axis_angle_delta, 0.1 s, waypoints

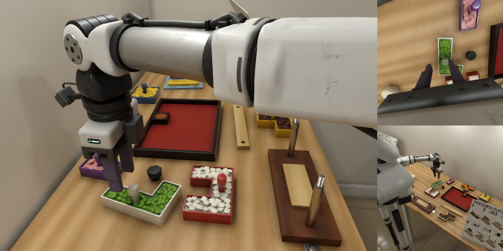R 721 248 91, 1 0 -100, 17 -99 0, 40. Base. Camera 469 554 407, 33 -80 -51, -93 -36 -4

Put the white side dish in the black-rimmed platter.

position: -0.6 -0.9 -0.6
base: -0.1 0.0 0.0
